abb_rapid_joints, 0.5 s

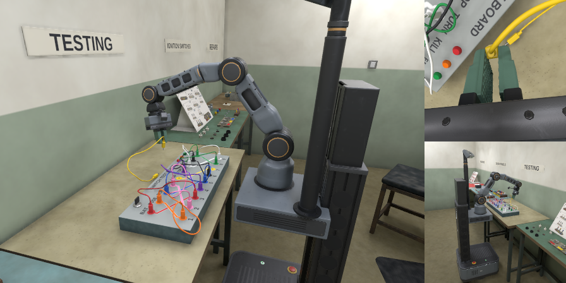R joints -3 29 85 10 79 -145, 522 54 170, -23 17 -96, 59 81 0, 11. Torso joints 434. Base. Camera 35 958 532, 27 -90 -34, -96 -29 2
MoveAbsJ [-2.6,29.0,85.0,10.4,79.0,-144.6], vmax, fine, tool0;
g_MoveTo 11.0;
Set_torso [433.9];
Set_base [0.0,0.0,0.0];

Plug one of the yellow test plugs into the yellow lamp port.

MoveAbsJ [-10.4,33.6,91.6,17.8,78.8,-148.7], vmax, fine, tool0;
g_MoveTo 0.0;
